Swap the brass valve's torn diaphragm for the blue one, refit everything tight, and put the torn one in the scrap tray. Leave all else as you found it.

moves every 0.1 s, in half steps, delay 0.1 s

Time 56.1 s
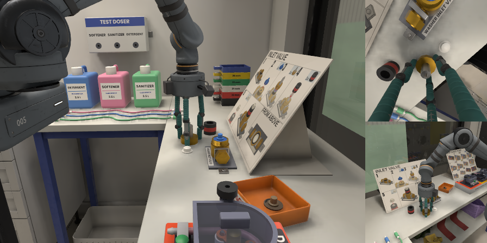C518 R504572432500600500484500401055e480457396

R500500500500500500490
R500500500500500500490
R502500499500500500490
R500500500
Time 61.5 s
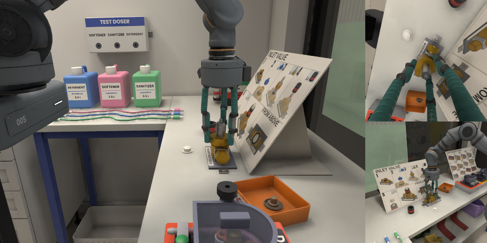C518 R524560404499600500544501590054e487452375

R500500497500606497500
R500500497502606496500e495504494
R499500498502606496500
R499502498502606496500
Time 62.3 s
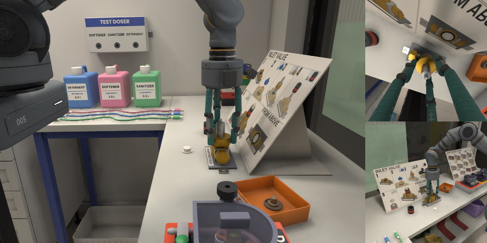C518 R524560404499600500588501452054e487452374

R499500498500562497500
hold
hold
R499500498499500498500
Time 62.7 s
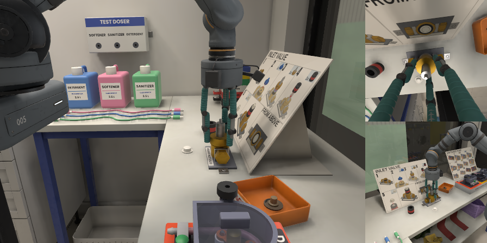C518 R524561404500600500556500417054e487452374

hold
hold
R499502498499498498510
hold
R500500500
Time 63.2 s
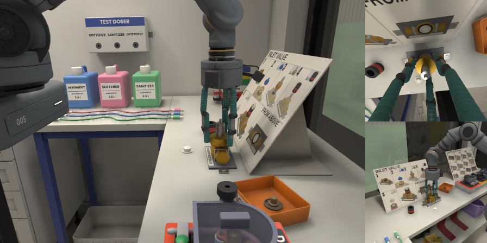C518 R524561403500600500556500417058e487452374

R501498502500492500500
R501500502500454500500
R500500500500414500500
R500500500498398501500
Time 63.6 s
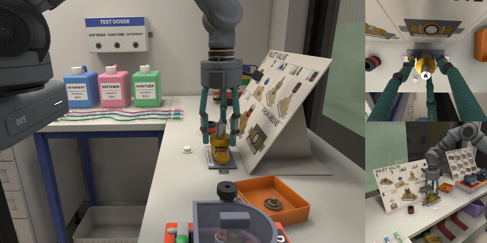C518 R524561403500600500574500433064e487452374

R500500500498394501500
R500500500498394501500e498504497
R500500500500394500500
R500500500500394500500
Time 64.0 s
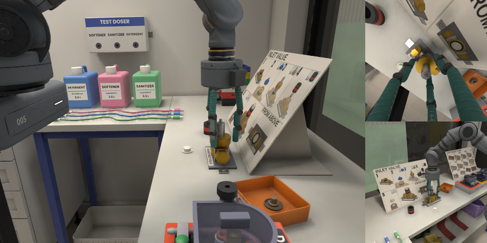C518 R524561403500600500600500506064e487452374

R500500500498396501500
R501500502498396501500
R500500500498394501500
R500500500500394500500
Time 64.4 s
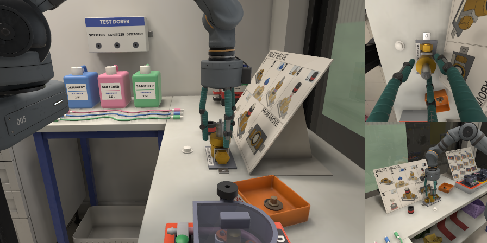C518 R524561404500600500565500576064e487452375

R500500500500394500500
R500500500498394501500
R500500500498394501500
R500500500498396501500e498504497
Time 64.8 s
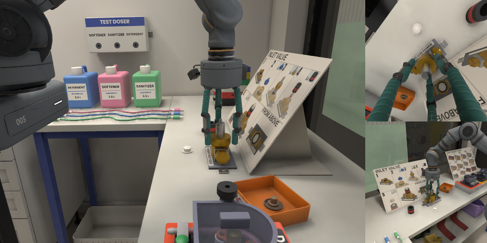C518 R524561404500600500490500599064e487451375

R500500500498396501500
R500500500498394501500
R500500500498394501500
R500500500498394501500
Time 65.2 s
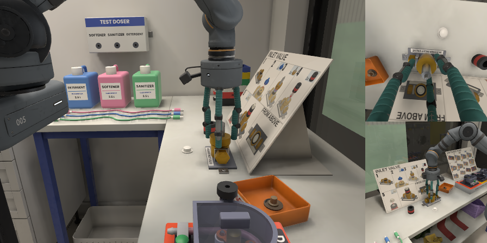C518 R524561404500600500422500562064e487452375

R500500500500394500500
R500500500500394500500
R500500500498394501500
R500500500498394501500
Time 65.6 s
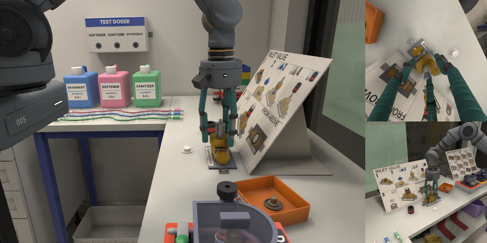C518 R524561403500600500401500487064e487451375

R501500502498394501500
R500500500498396501500e499506498
R500500500500402500460
R499500498500438500460
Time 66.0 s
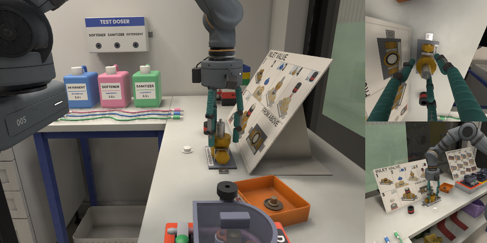C518 R524561404500600500440500420064e487451375

R500500500500478500460
R500502500500496500460
R502502499500508500460
R502502499500546500490
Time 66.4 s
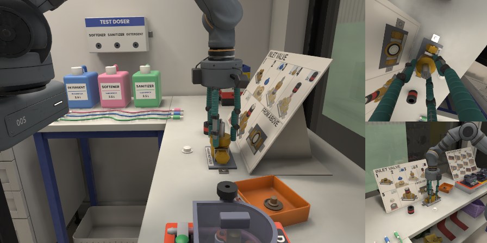C518 R524561404500600500456500410054e487452374

R502502499500586500490
R502502499500604500490
R502502499502606499500
R502502499502606499500
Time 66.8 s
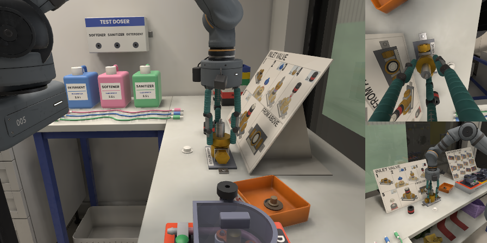C518 R524561404500600500412500453054e487451375

R502502499502606499500
R500502497502606499500
R500502497502606499500e497504492
R500502497502606499500
